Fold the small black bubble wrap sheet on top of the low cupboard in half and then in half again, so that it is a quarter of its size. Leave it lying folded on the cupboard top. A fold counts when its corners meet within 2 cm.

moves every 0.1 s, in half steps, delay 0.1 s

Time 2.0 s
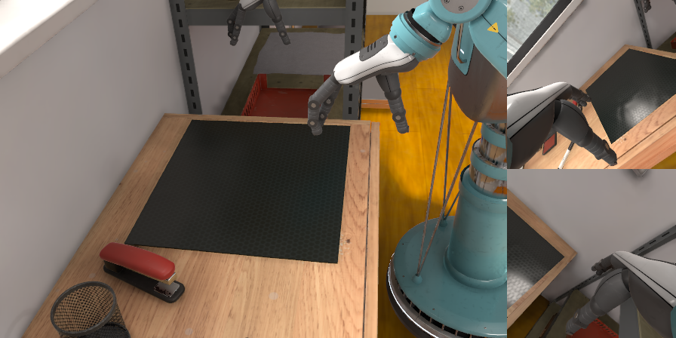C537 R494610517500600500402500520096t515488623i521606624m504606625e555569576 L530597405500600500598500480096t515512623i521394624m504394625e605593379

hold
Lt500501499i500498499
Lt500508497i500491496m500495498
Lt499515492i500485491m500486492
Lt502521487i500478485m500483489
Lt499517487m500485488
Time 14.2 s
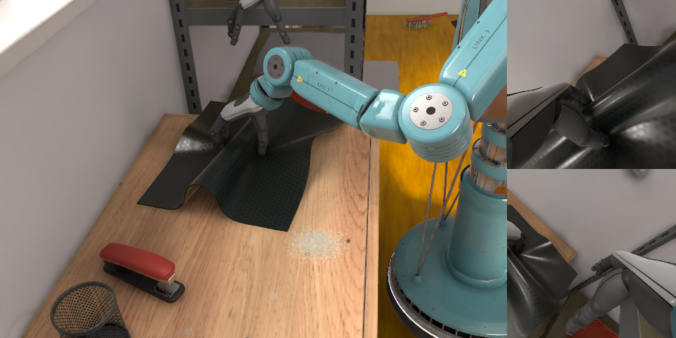C537 R494610517500600500402500520096t515488623i521606624m504606625e555569576 L483646467500600500595500470061t515488626i521416626m504410626e557600407

Li500501499
Li500502499m500504499
L501504498
Lm500503500
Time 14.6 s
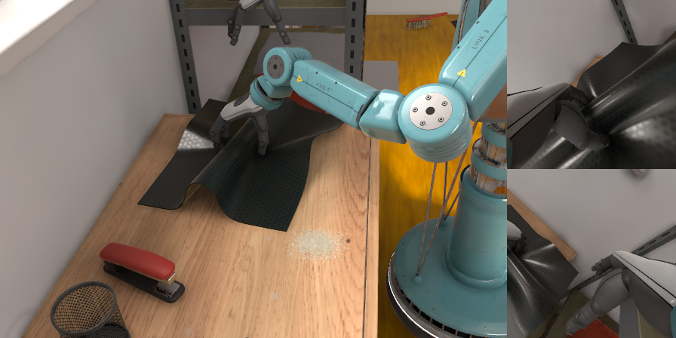C537 R494610517500600500402500520096t515488623i521606624m504606625e555569576 L483646467500600500595500470059t515489625i521418625m504413625e557600407

Li500501500m500502500
hold
hold
Lt500498499i500502500m500502500
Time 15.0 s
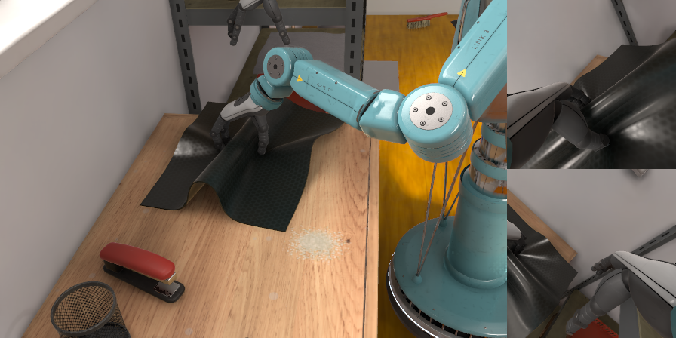C537 R494610517500600500402500520096t515488623i521606624m504606625e555569576 L483646467500600500595500470058t515489625i521418625m504414625e557600407

L500502500t500493499i500505500m500503500
L500500500t501487499i500509500m500506500
Lt501484499i500511499m500507500
L500498497t501486498i500511498m500507499
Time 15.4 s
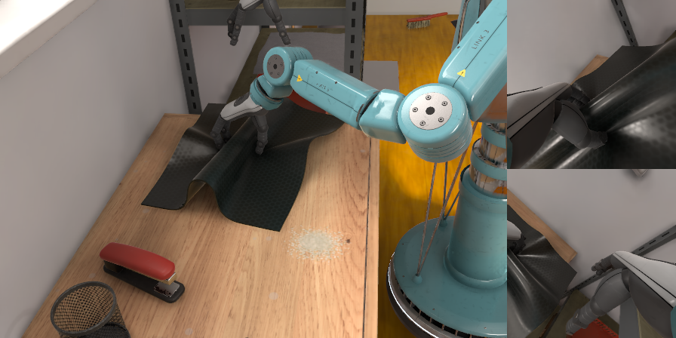C537 R494610517500600500402500520096t515488623i521606624m504606625e555569576 L483646467500600500595500470042t516479624i521425625m504420625e557600407

Lt501488498i500510498m500508499
L500498500t500491498i500509499m500507499
L499498502t500493499i500507500m500506500
L499496502t500494499i500506500m500505500
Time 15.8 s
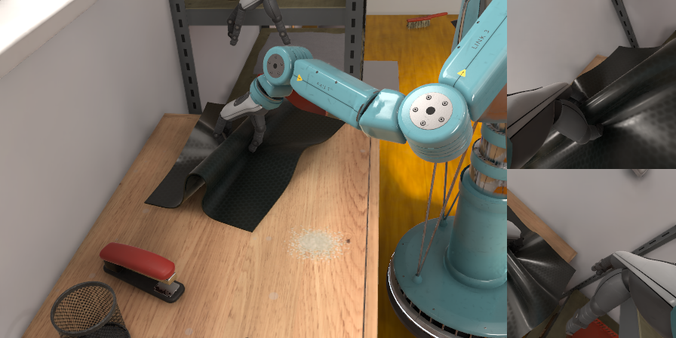C537 R494610517500600500402500520096t515488623i521606624m504606625e555569576 L483645467500600500595500470020t516467622i521436624m504429624e557600407

Lt500495499i500505499m500505500
Lt500495499i500505499m500505500
Lt500495499i500505499m500505500
Lt500495499i500504499
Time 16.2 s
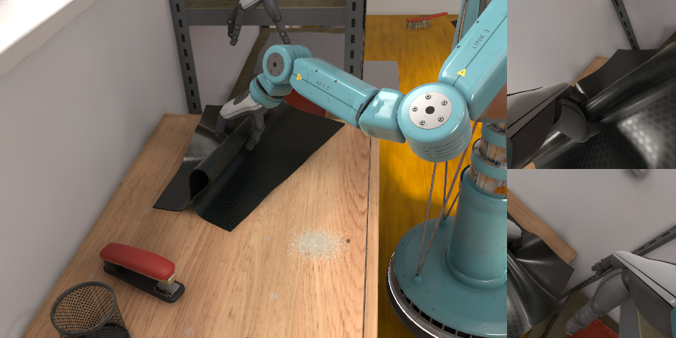C537 R494610517500600500402500520096t515488623i521606624m504606625e555569576 L483645467500600500595500470009t516462621i521441623m504434624e557600407

Li500504499m500504499
Lt500495499i500505499
Lm500503500
hold
